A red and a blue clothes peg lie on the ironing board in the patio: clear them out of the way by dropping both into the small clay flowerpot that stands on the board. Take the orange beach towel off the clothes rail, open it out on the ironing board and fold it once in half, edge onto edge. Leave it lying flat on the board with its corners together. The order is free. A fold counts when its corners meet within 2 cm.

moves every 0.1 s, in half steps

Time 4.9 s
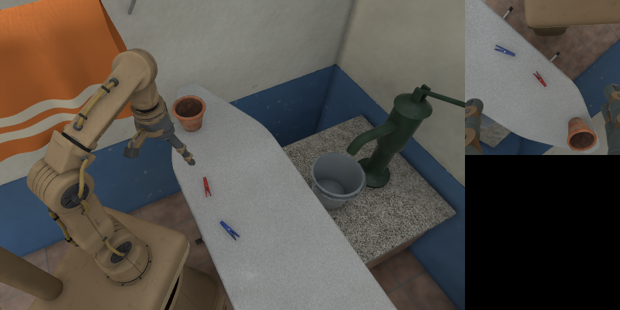C555 R459642353500600500405500533106t500437622i510562623m490562623e431610315

R503500500
R503502500
R504510502e500510500
R504518502e501520502
R503528500e501528502
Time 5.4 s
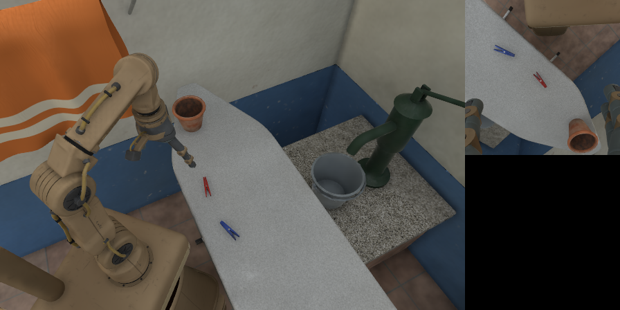C555 R460645353500600500405500533106t500437622i510562623m490562623e431612315

R501536502e500536500
R501542502e500540500
R504550502e498542497
R504550502e498540497
R503544500e499540498
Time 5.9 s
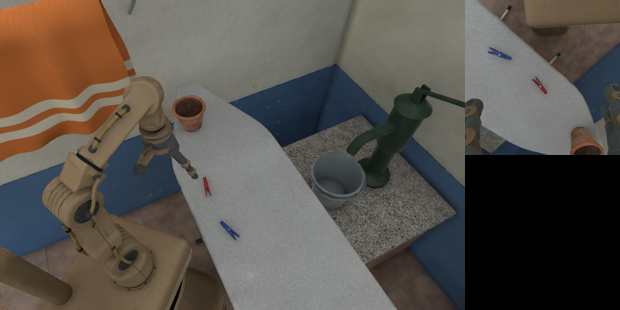C555 R459657353500600500405500533106t500437622i510562623m490562623e430622315

R503542500e499540498
R503540500e500540500
R503540500e500540500
R504542502e500540500
R504540502e501540502
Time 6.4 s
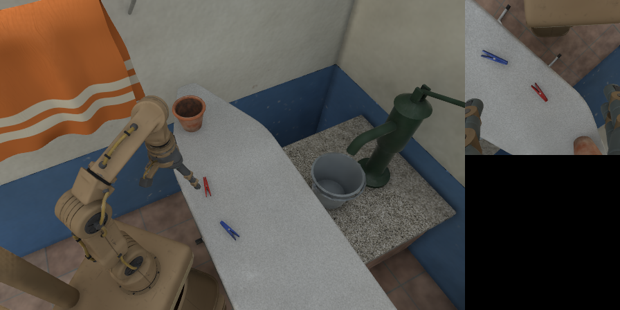C555 R460669353500600500405500533106t500437622i510562623m490562623e430633314

R501540502e500540500
R501540502e500540500
R503538500e501540502
R503540500e500540500
R503540500e500540500
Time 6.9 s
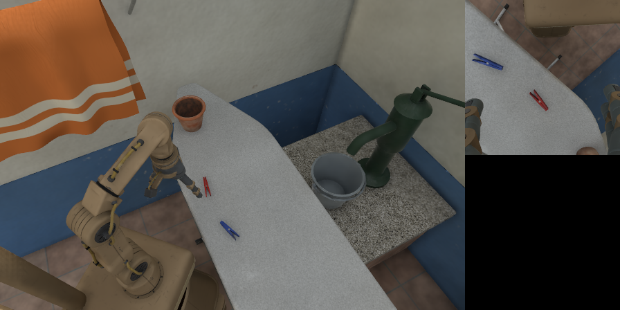C555 R459680353500600500405500533106t500437622i510562623m490562623e430645314

R503540500e500540500
R504542502e500540500
R504540502e501540502
R503538500e501540502
R501540502e500540500
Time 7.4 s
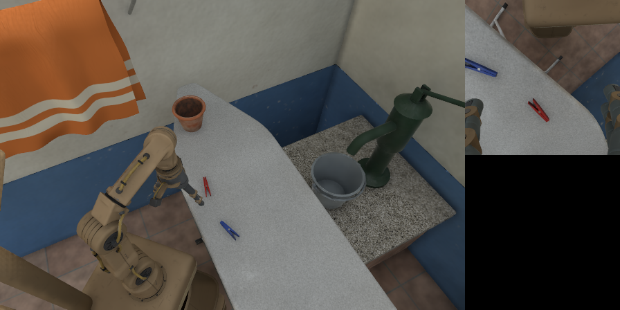C555 R460691353500600500405500533106t500437622i510562623m490562623e430656314

R501542502e500540500
R503542500e500540500
R503538500e501540502
R503540500e500540500
R503542500e500540500
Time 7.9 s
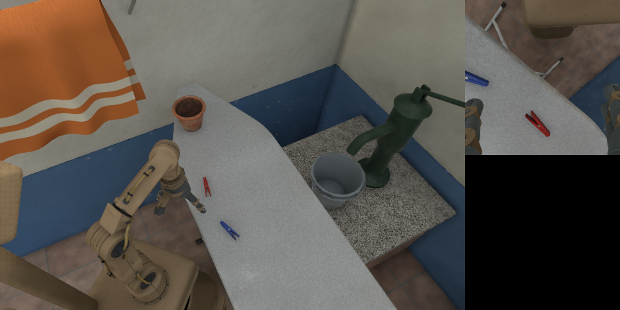C555 R460702353500600500405500533106t500437622i510562623m490562623e430667314

R503538500e501540502
R501530502e504540505
R501520502e504532505
R503510500e502516503
R503504500
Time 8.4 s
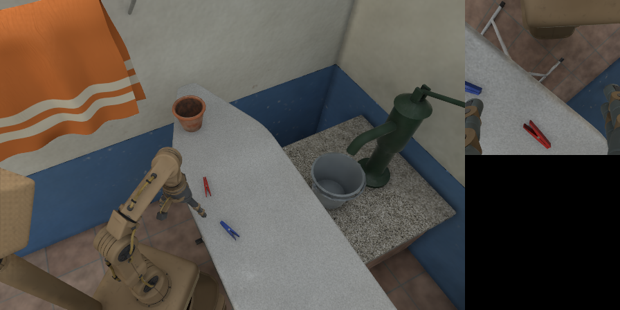C555 R459708353500600500405500533106t500437622i510562623m490562623e431676315

hold
hold
hold
R506500508500516500500t500505500i500495500m500495500
R508500514500532500500t500510500i500490500m500490500
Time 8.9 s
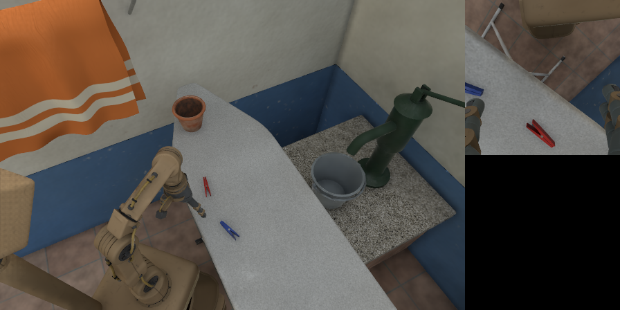C555 R460708354500600500409500540106t500439623i510559624m490559624e431676316

R512500521500548500500t500511500i500489500m500489500
R514500525500560500500t500510499i500490499m500490499
R515500526501566502500t500508499i500490499m500490499
R514498527501568502500t500506500i500489500m500489500
R514498527500568500500t500505500i500488500m500488500
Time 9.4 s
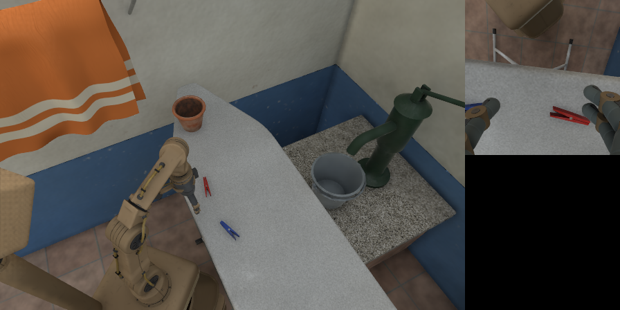C555 R463708360500600500447500585075t500453622i510542623m490542623e436677322

R514500527500566500500t500506500i500488500m500488500
R513502526500566500500t500507500i500488500m500488500
R514502525500568500500t500508500i500489500m500489500
R514504525503568500500t500509500i500495500m500495500
R514506525502566499500t500509500i500496500m500496500
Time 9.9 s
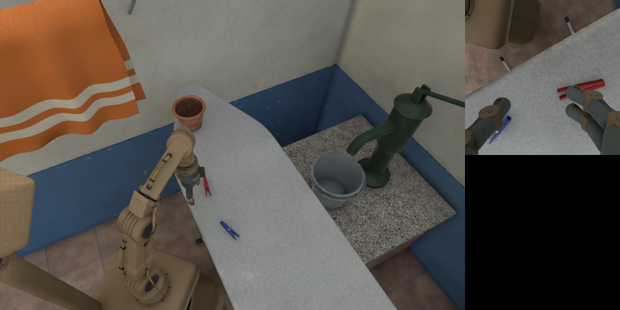C555 R466708367500600500508500600050t500464622i510528623m490528623e440679329

R513506526500566500500t500509500
R513508526500568500500t500503500i500496500m500496500
R513508523501568502500t500515497i500487497m500487497
R512510521501566502500t500504500i500499500m500499500
R513512523500566500500t500513497i500493498m500493498
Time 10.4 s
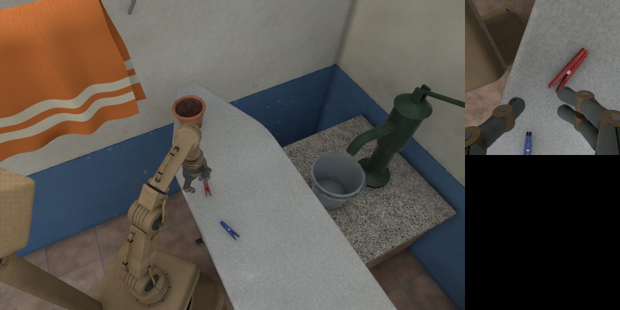C555 R469711374500600500566500575031t500476621i510521622m490521622e444682335

R511512524500568500500t500497501i500506501m500506501
R510510523500566500500t500496501
R512510521500562500500
R511508517502550499500
R507506512502536499500
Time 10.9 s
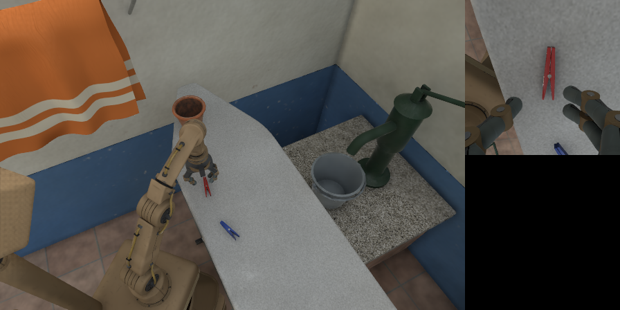C555 R471714379500600500595500532037t500474622i510525623m490525623e447686341

R505502506500518500500
hold
R503500500500500500500
hold
R500500500
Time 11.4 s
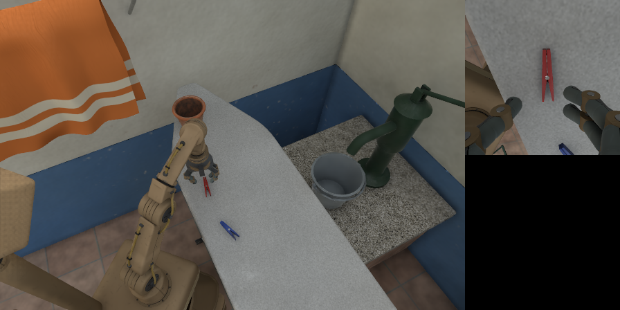C555 R471714380500600500597500524038t500474622i510526623m490526623e448687342

hold
hold
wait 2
R503500500
R504502499
hold
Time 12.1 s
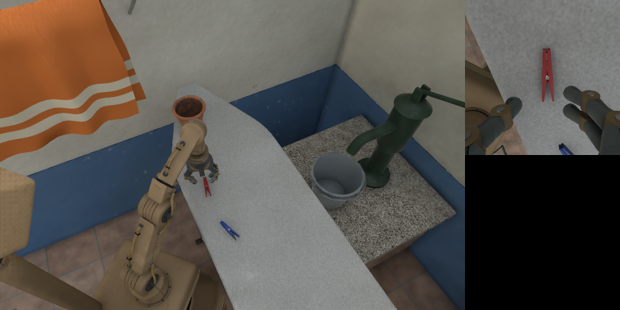C555 R472714380500600500597500524038t500474622i510526623m490526623e448686342

R503500500
hold
hold
R507520505
R510542513
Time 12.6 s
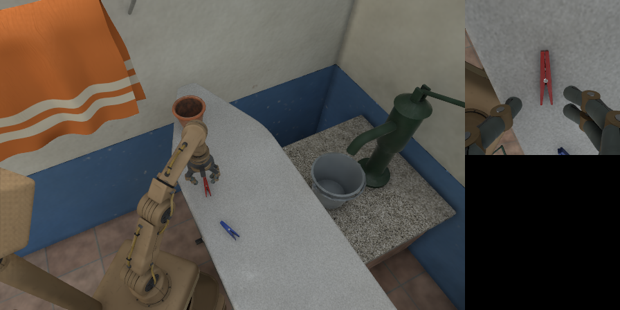C555 R472717380500600500597500524038t500474622i510526623m490526623e447686341

R508546514
R505540509
R504536505
R503530500
R503516500
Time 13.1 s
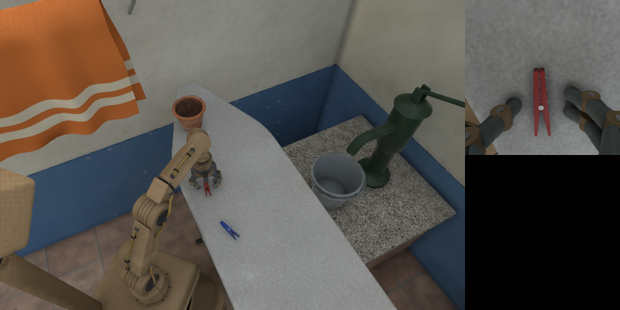C555 R473726382500600500597500524038t500474622i510526623m490526623e446684339

R503506500
hold
hold
Rt500504500i500496500m500496500
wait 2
Rt500505500i500496500m500496500
Ri500496500m500496500
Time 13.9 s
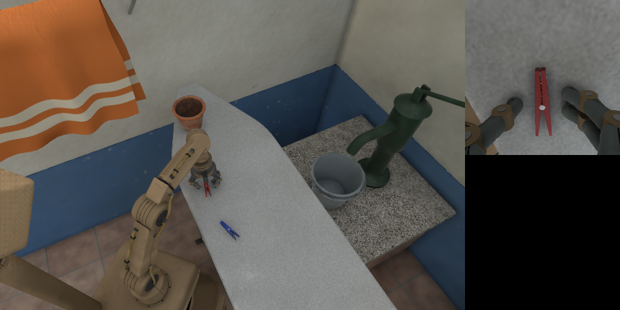C555 R473726382500600501597500524035t500475622i510523623m490524623e446684339

Ri500496500m500496500
Rt500505500i500496500m500496500
Ri500496500m500496500
Rt500505500i500496501m500496501
Rt500505500i500496501m500496501
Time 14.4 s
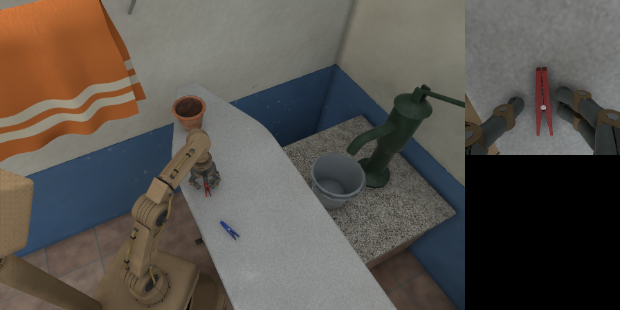C555 R473726382500600501597500524029t500476622i510518623m490519623e446684339

Ri500496500m500496500
Rt500506500i500495500m500495500
Ri500495500m500495500
Rt500506500i500495500m500495500
Rt500506500i500495500m500495500
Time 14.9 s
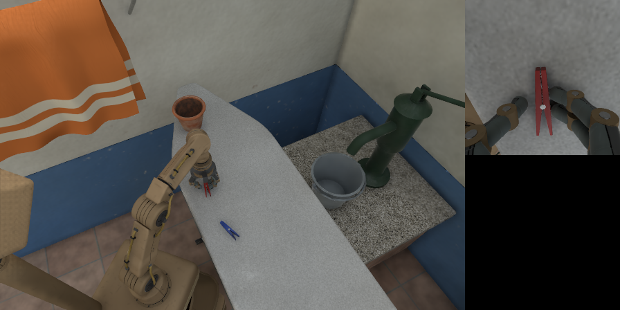C555 R472726382500600501597500524020t500479623i510512623m490514623e446684339

Rt500506499i500495500m500495500
R507508502t500507499i500495500m500495500
Ri500495500m500495500
Ri500495500m500495500
Rt500502500m500495500
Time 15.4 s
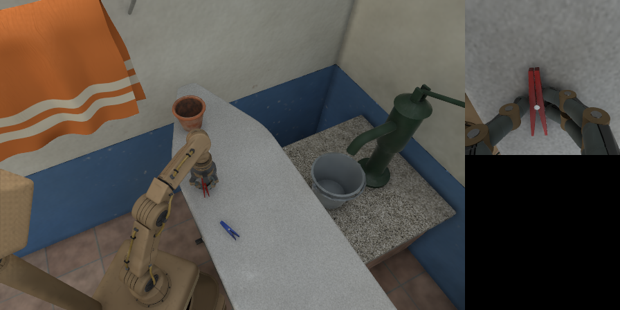C555 R473726382500600501597500524012t500481623i510506624m490507623e446684339

Rt500504499i500498499m500498499
Rt500510496i500495497m500495497
Rt500515494i500491495m500492495
Rt500516495m500491496
Rt500515495
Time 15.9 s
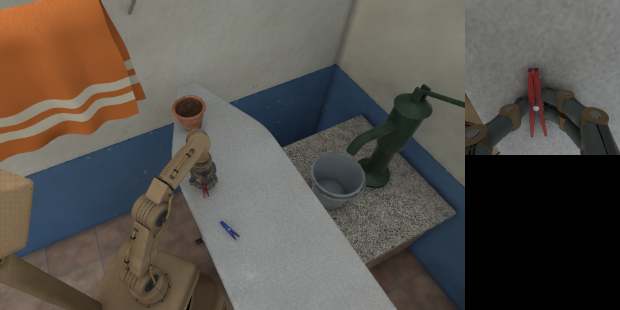C555 R472727382499600500597500524009t500482622i510505622m490506622e446684339

hold
hold
R498484501506504498500
R490458500513508497500
R478428497520512497500
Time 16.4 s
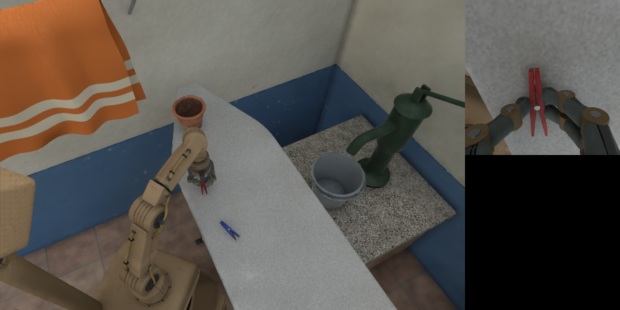C555 R471720382501600507598498520009t500483622i510505623m490507623e444682336

R470410498526514497500
R467406510532516498500
R467410529537518499500
R471428553540520499500
R476448577542522498500
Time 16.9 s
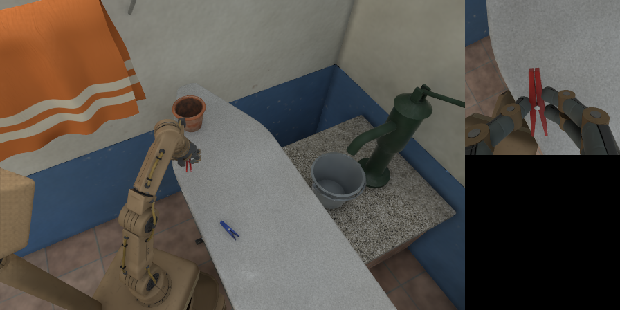C555 R462697391508592539600491501009t500483622i510505623m490507623e440680332

R482468593542522498500
R483482602542522498500
R487490604540520496500
R489494605539520498500
R489498605539520498500
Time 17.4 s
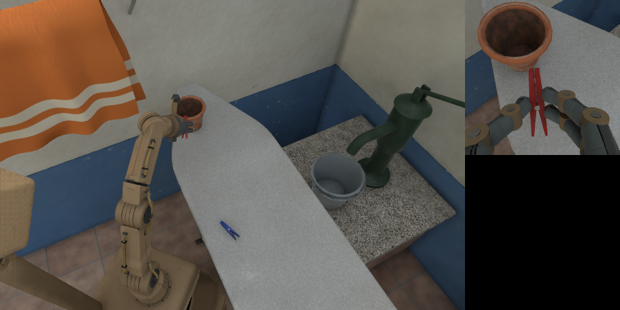C555 R458693419521573566597493477009t500483622i510505623m490507623e436681337

R489498605539518498500
R489500605539518498500
R489504600536516497500
R492518580528512496500
R496534556519508498500
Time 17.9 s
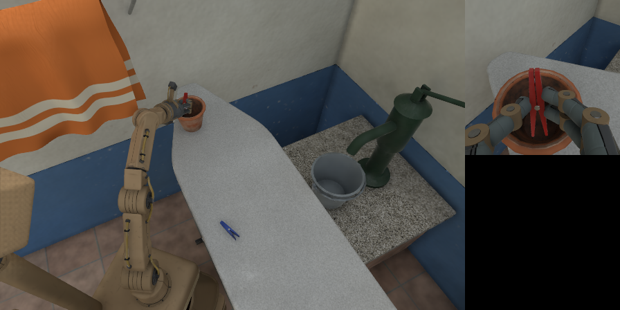C555 R455696443533550580593499462009t500483622i510505623m490507623e433688349

R500542536t500513495i500490496m500490495
R502540519
R503526508
hold
R503502500
hold
Rt500510497i500493497m500493497
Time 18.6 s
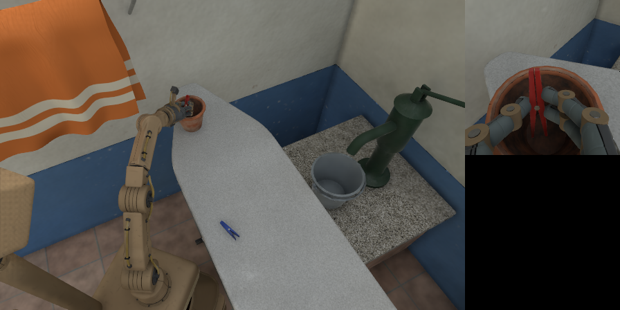C555 R455702447534548581592500462009t500483622i510505623m490507623e432689350

Rt500503499i500497499m500497499
Rt500499500i500501500m500501500
Rt500499500m500501500
Rt500499500i500502500m500502500
Rt500498500i500503500m500502500
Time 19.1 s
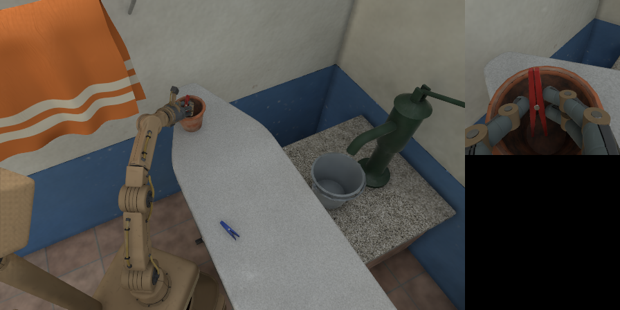C555 R455702447534548581592500462013t500481622i510507623m490508623e432689350

Rt500494500i500507500m500507500
Rt500489500i500517500m500515500
Ri500516500m500515500
Rt500495500
Rt500500499m500506500
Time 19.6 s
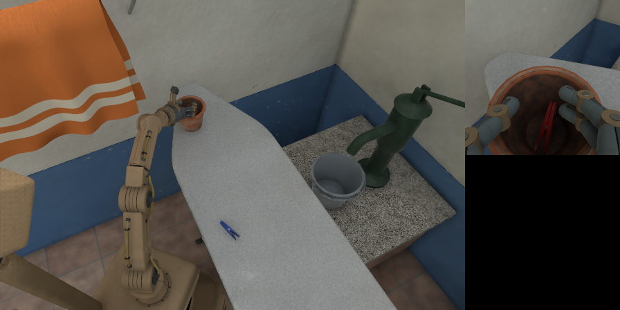C555 R455702447534548581592500462038t500471622i510523623m490523623e432689350

Rt500503500
hold
Ri500501500
R502496499
R501476492
R501458479
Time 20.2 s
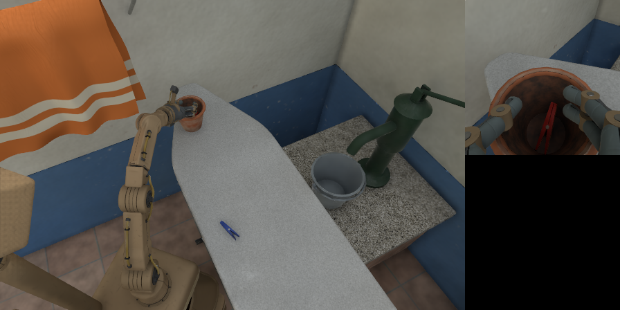C555 R454700447534548581592500462038t500474622i510526623m490526623e432688350

R512456450490492497500
R524466423479482496500
R534492410473474495500
R540514405471472495500
R542522404468470495500
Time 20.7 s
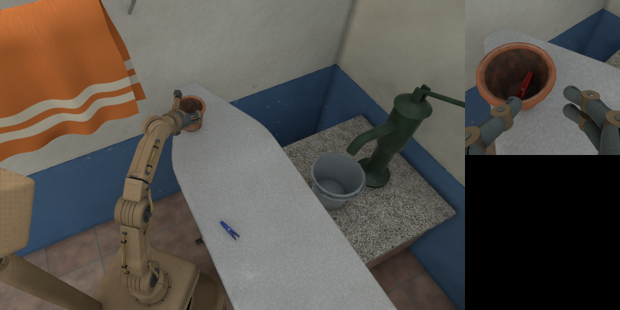C555 R461695426522561576597491479038t500474622i510526623m490526623e436680336

R539524404465470494500
R539524404465470494500
R540526405467470493500
R542526404468470495500
R542526404465470494500
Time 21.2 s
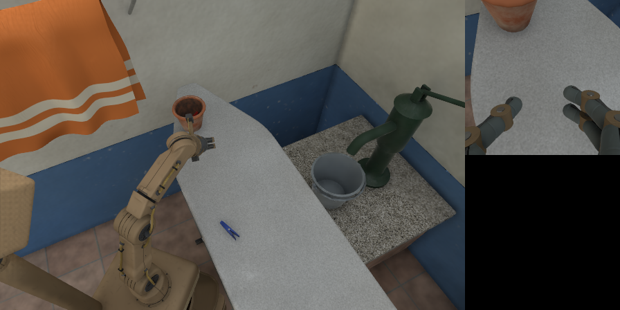C555 R471702400507581559598484511038t500474622i510526623m490526623e439678327

R542526404465470494500
R540526405465472494500
R540526405465472494500
R542526404465470494500
R542526404465470494500
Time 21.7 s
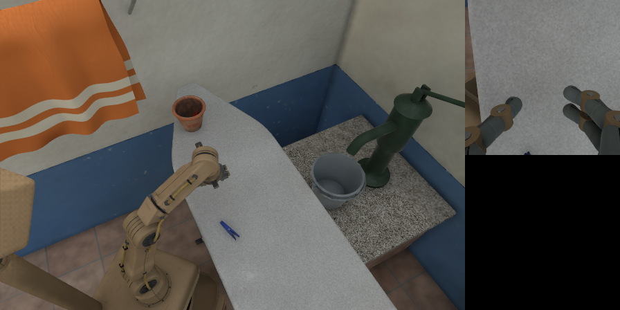C555 R481708373499594533589486543038t500474622i510526623m490526623e444679325

R540526405465470494500
R540526408467470493500
R538526412467472493500
R530522428472478494500
R521516448479484496500
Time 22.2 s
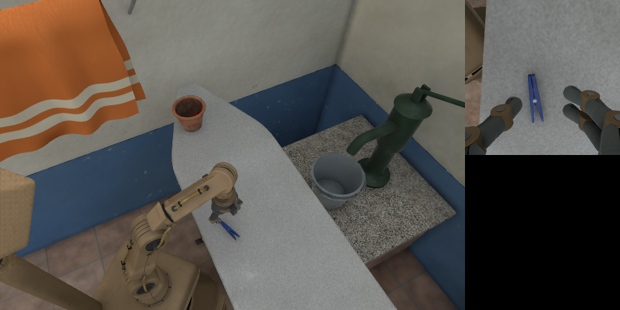C555 R490714349499600506574497567038t500474622i510526623m490526623e448679323

R512508473
R507502492494498499500
hold
R501502502
hold
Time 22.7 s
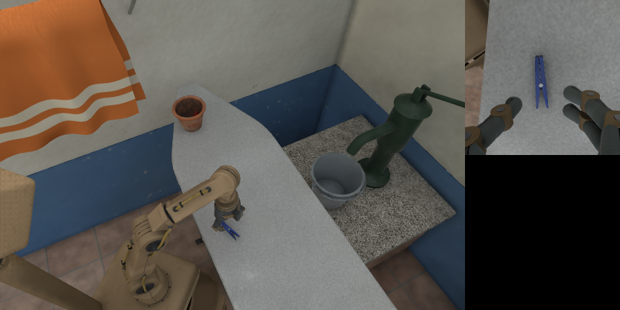C555 R492715345500600500572500569038t500474622i510526623m490526623e448680323

hold
R502518499
R502536499
R501538502
R501534502500498500500
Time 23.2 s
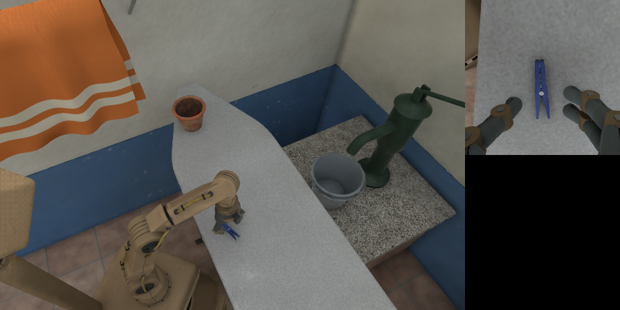C555 R492721345500600500572500569038t500474622i510526623m490526623e446679322

R500530500
R500526500
R501516502
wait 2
Rt500503500i500497500m500497500
Rt500505500i500495500m500495500
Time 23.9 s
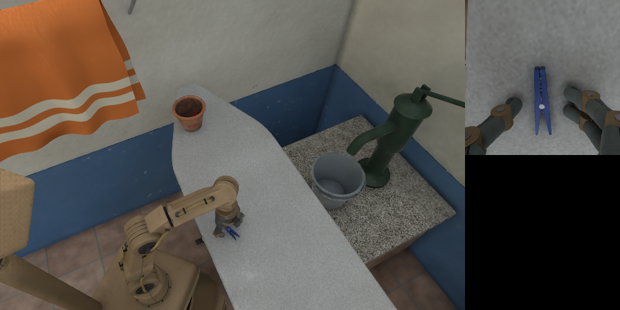C555 R492726345500600500571500570038t500474622i510526623m490526623e445678321

hold
Rt500505500i500495500m500495500
Rt500506500i500495500m500495500
Ri500495500m500495500
Rt500506499i500495500m500495500
